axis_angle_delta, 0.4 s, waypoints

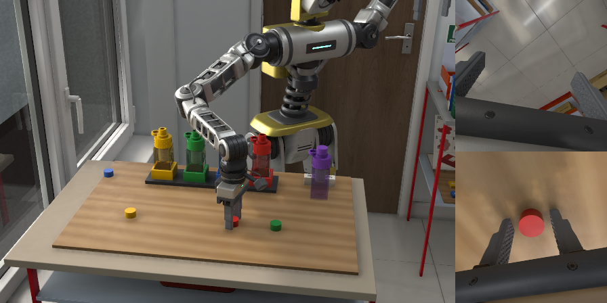R 444 -508 25, 0 0 -100, 63 -78 0, 47. L 277 294 455, 0 0 -100, 0 100 0, 110. Base. Camera 1627 -1169 847, -80 43 -42, 48 88 0

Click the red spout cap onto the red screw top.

right position: 0.0 0.0 0.0; rotation: 0.02 -0.86 0.51 0.1; gripper: 1.9
base: 0.0 0.0 0.0
